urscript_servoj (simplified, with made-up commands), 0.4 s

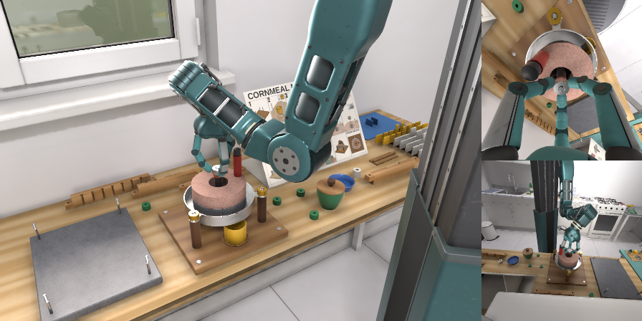R joints 27 7 108 -43 -108 -107, 342 -211 167, 0 0 -100, 44 90 0, 25, tips 0 -22 153, 18 10 153, -18 10 153. Torso joints 820. Base. Camera 140 552 633, 16 -85 -50, -98 -18 -2
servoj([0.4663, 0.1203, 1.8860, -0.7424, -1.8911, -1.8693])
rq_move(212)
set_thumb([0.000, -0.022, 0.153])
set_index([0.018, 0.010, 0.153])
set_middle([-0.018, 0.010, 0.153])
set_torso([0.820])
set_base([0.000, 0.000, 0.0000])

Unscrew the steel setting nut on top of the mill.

servoj([0.5057, 0.0180, 2.0115, -0.5501, -1.5777, -2.3233])
rq_move(243)
set_thumb([0.000, -0.004, 0.144])
set_index([-0.003, -0.002, 0.141])
set_middle([0.002, -0.001, 0.141])
